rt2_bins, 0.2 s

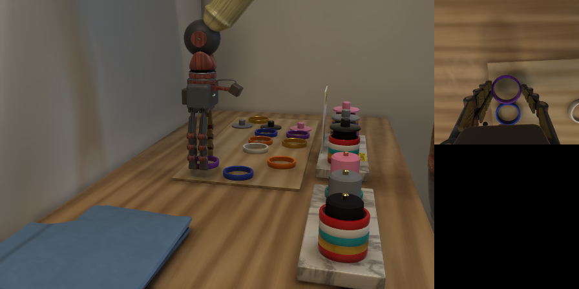R 724 23 49, 1 0 -100, -10 -100 0, 71. Base. Camera 506 1030 372, 17 -95 -27, -98 -18 -1

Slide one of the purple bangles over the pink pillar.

0 107 138 146 128 128 128 132 128 128 128
